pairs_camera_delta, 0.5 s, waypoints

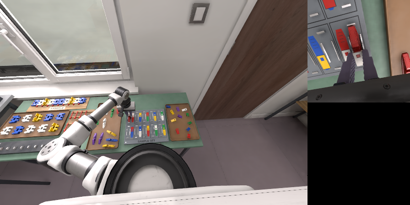R -178 86 799, 0 61 79, -100 5 -4, 16. Base. Camera 720, 0 -61 -79

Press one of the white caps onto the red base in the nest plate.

position x=+0 y=+4 z=+6 rotation rx=+0.0 ry=-0.8 rz=+0.4 grip=+10 | base forward=-1 left=+0 turn_left=+0.0
